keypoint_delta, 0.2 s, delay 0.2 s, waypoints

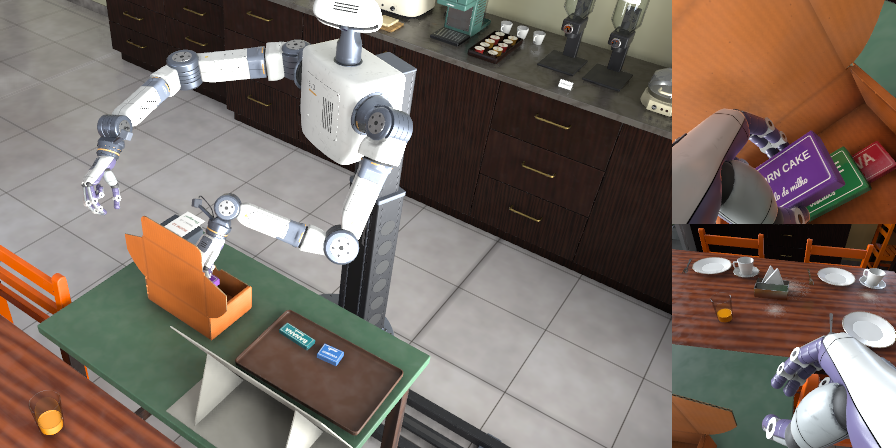R -535 1182 1524, 36 85 -39, -73 0 -68, 26, tips 15 26 125, 24 67 125, 6 67 125, -10 40 66, -21 39 60. L -286 1346 1439, 0 100 0, 60 0 80, 51, tips 14 -13 124, 23 -79 125, 7 -79 125, -10 -43 56, -22 -42 51. Base. Camera 1445, 4 62 79, 100 -7 0

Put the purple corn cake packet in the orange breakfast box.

R501499500502500502495500496t500500500i500500500m500500500r500500500l500500500 L502546498489500489506499513t501485498i499507499m500508498r500500500l501501501 B500500500
